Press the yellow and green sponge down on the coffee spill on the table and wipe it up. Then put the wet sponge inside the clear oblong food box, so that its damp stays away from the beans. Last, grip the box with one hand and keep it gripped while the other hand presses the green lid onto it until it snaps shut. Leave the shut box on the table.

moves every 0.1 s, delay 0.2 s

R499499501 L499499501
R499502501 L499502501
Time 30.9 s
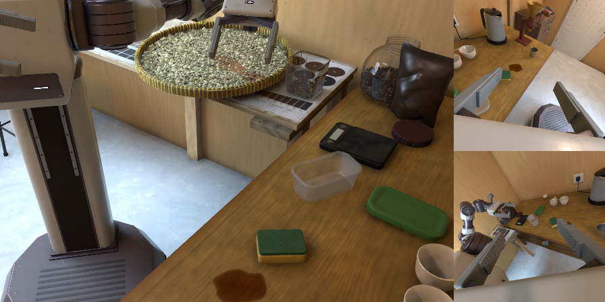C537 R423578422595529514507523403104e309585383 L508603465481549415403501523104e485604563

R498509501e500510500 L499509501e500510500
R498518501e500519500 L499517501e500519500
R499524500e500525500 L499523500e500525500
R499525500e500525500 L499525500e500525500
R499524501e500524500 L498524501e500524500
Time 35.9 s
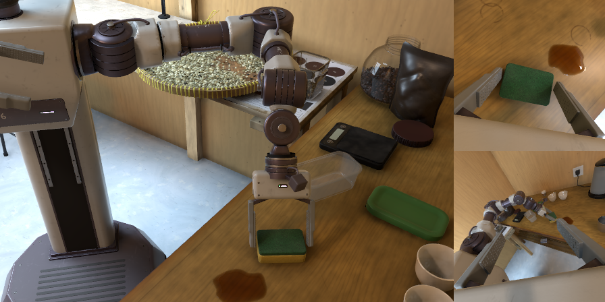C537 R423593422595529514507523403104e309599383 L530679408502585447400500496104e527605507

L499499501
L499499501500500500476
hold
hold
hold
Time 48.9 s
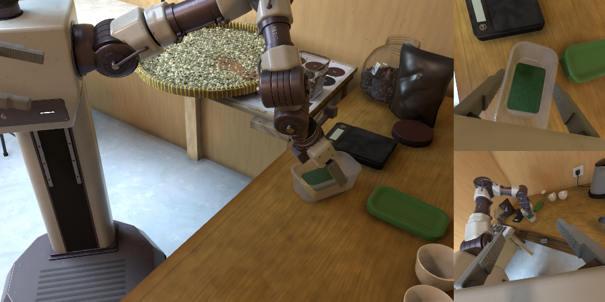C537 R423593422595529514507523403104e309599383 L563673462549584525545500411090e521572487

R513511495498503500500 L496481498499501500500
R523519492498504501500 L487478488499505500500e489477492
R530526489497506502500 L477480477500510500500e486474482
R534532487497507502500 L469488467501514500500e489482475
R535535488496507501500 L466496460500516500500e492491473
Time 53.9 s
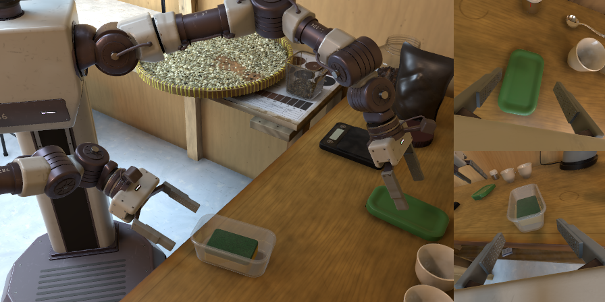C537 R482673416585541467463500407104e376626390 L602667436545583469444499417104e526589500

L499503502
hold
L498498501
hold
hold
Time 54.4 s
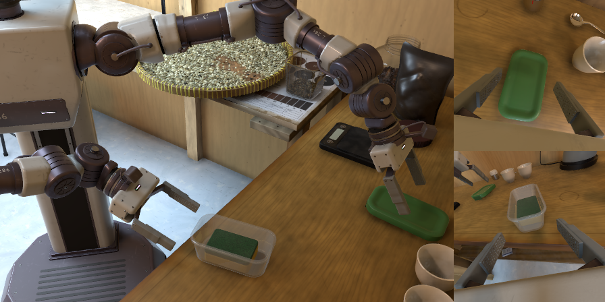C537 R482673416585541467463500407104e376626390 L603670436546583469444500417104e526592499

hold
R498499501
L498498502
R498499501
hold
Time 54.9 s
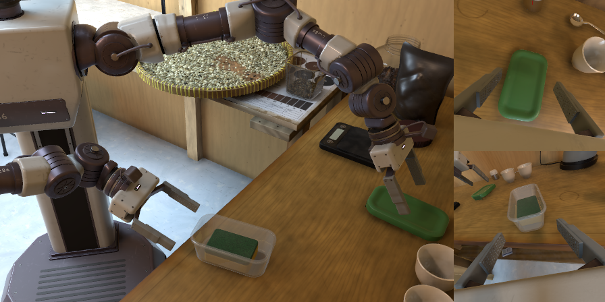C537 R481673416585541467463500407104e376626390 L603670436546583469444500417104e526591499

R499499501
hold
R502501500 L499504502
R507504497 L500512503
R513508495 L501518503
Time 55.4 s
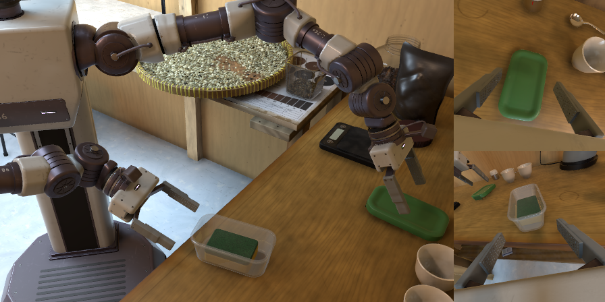C537 R481673416585541467463500407104e376626390 L603670436546583469444500417104e526591500

R518510493 L501519502
R520510492 L499519502
R520510491 L498517502
R518508492 L498512501
R515506494e508510508 L498505501
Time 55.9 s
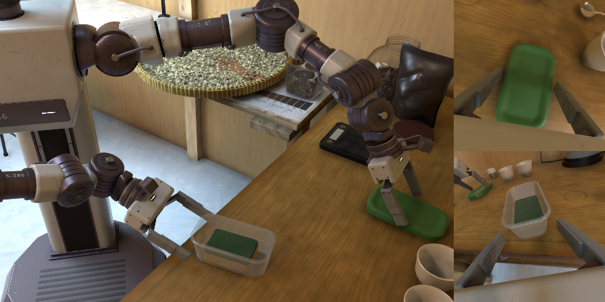C537 R490678413585541466463500407104e380627392 L604680436546583469444500417104e527597499

R510504497e503512506
R504502499
hold
hold
R499499500500500500462 L498499502500500500482
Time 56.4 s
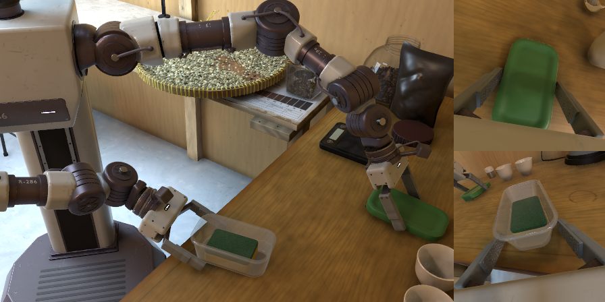C537 R496681410585541467463500407104e383631396 L604682436546583469444500417104e528599498

hold
hold
L498498501
hold
hold
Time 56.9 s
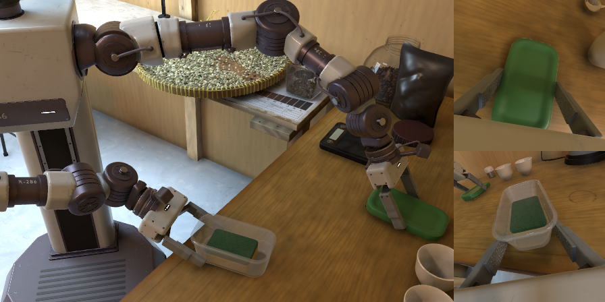C537 R496681410585541467463500407084e383631396 L604682436546583469444500417097e528599498

hold
hold
hold
hold
hold
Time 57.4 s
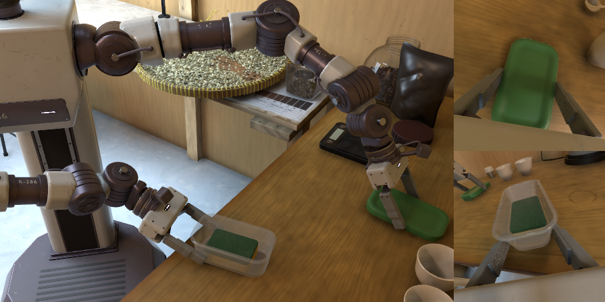C537 R496681410585541467463500407076e383631396 L604682436546583469444500417097e528599498

hold
L498489502
L496479501
L487470497500499500500
L474468493
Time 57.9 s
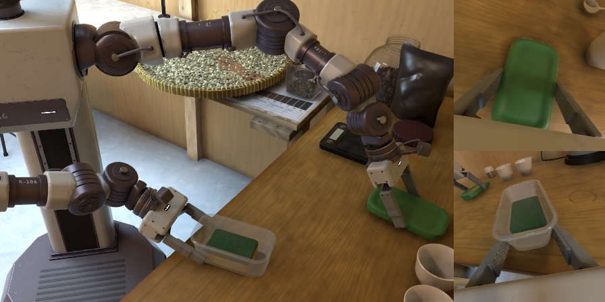C537 R497681410585541467463500407076e383631396 L604680436546583469444500417097e527598498

L460475488500498501500
L451486486501497502500
L448490484501496502500
L447488483501496501500
L447487483500497501500
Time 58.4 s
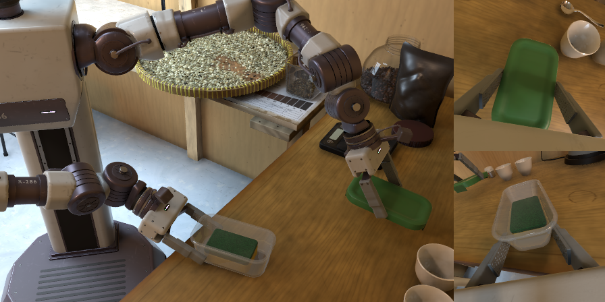C537 R496681410585541467463500407076e383631396 L587668431547584471448500415097e525586501

L448485483500497502500
L448486483501497502500
L448489483501496502500
L447493483501496502500
L446496483501497502500
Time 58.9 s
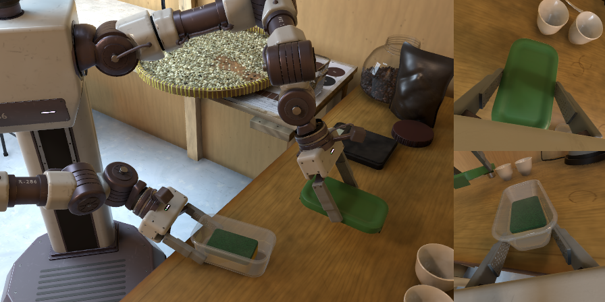C537 R496681410585541467463500407076e383631396 L560661421547585475453500412097e525583498

L445498483501497502500
L446499482500497502500
L445500482500496502500
R499498501 L446501483500496502500
L448502485501497502500
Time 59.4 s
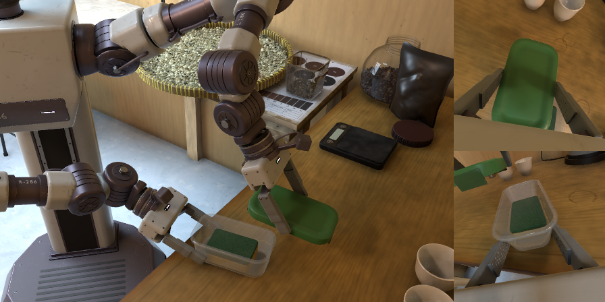C537 R496681410585541467463500407076e383631396 L533660411547586479459500409097e519568476

L453503488501498502500
L465506494
L476508500500499502500e493505481
L486508503e502510490
L492505503e504511494
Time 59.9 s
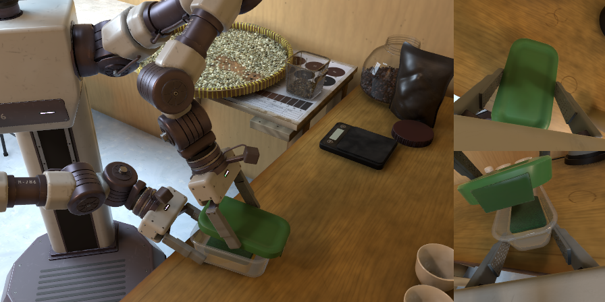C537 R496681410585541467463500407076e384631396 L511662405546587481463500407097e505557452

L496502501
L498500501
hold
hold
hold
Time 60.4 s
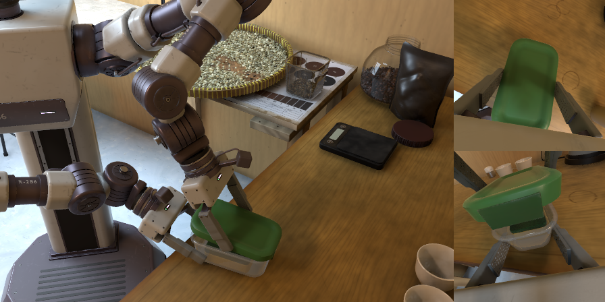C537 R496681410585541467463500407076e384631396 L508664406545587482464499407097e505560449

hold
L499499500
hold
hold
hold
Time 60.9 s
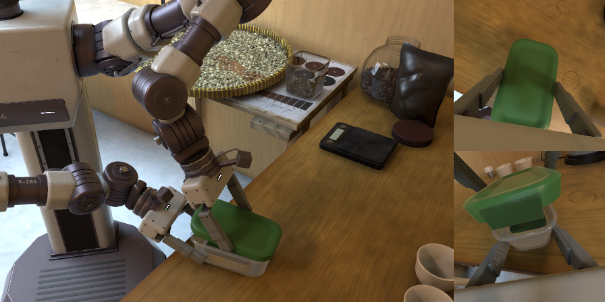C537 R496681410585541467463500407076e384631396 L508664406545587482464499407097e505561449

L499501501500500499500
L499503501500500498500
L498504501
L497504501
L497503502
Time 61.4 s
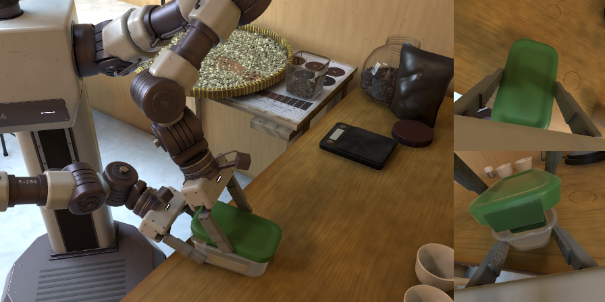C537 R496681410585541467463500407076e384631396 L508665406547587482464500407097e505561448

R499499501 L496501502
L496500502
L496500502499500498500
L496501502498500497500
L497502501498500496500
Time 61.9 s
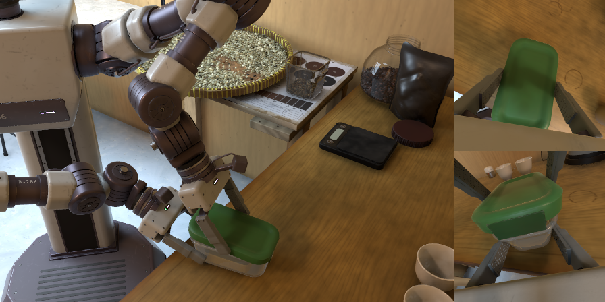C537 R496681410585541467463500407076e384631396 L507667406547586482464500407097e504562446

L498503501498500495500
L498503501498500495500
L498504501498500496500
L499504501499500496500
L499505501
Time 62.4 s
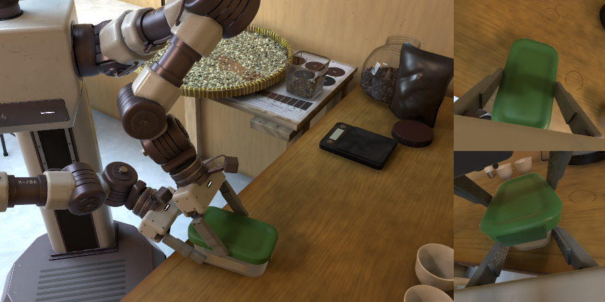C537 R496681410585541467463500407076e383631396 L506669406554581478464499407097e498562438

L499505500
L499506501499500500500
L499509501
L499511501e505513496
L499512501
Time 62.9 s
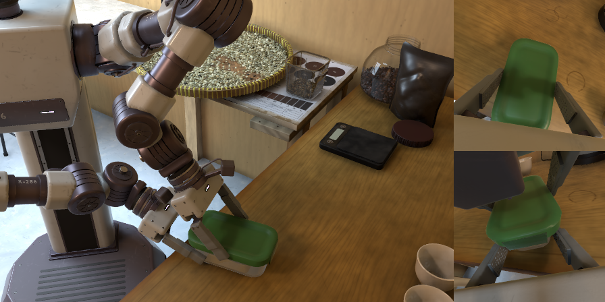C537 R496681410585541466463500407076e384631396 L507671406557579477464500407097e496564432

L499513501
L499512501
L499509501
L499506501
L499504501
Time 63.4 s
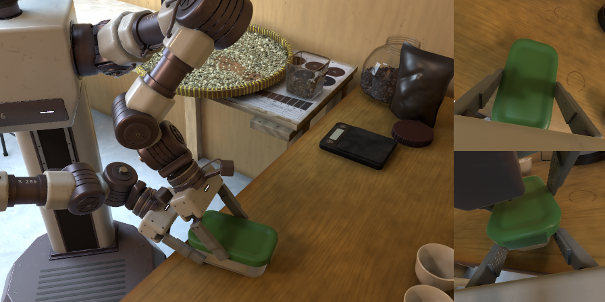C537 R496681410585541466463500407076e384632396 L507671406558578477464500407097e496566432

L499502501
hold
hold
R499498501500500500528
hold
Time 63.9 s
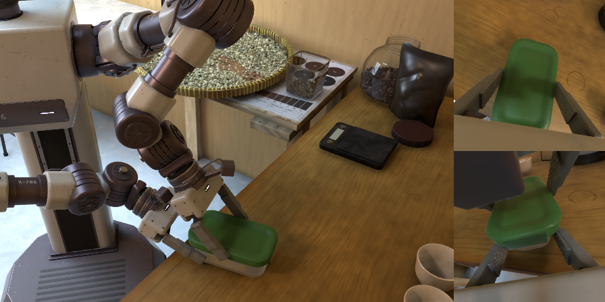C537 R496681410585541466463500407076e384632396 L507671406557579477464500407097e496565433

R499499500
hold
hold
hold
R498499501
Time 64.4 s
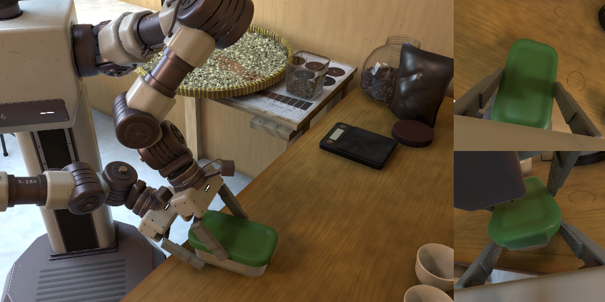C537 R496681410585540466463500407104e384631396 L507671406557579477464500407097e496565433

R493497503
R485493506 L499500501
R475487511 L500493501
R467482514 L503485503500499500500
R464477515 L515482511500496499500
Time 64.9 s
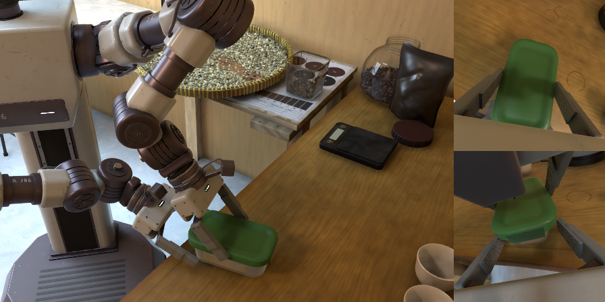C537 R492679412585541466463500407104e382631395 L507671406557579478464500407097e496565433

R466475514 L529486520500492499500
R475479511 L540492526500489499500
R484486507 L544497530500488499500e526502537
R492492504 L544499533500488499500e522502537
R496497502 L541499535500488499500e518499536
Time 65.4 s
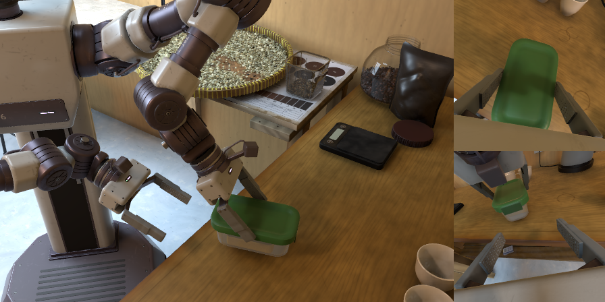C537 R476668418585541467463500407104e372630389 L520665415560579485475500403097e504562446

L539498538500488500500e515499537
L538498540500488499500e511497535
L535499542500488499500e510500536
R499499500 L533498543500488499500e511505538
L529498543500488499500e511508539
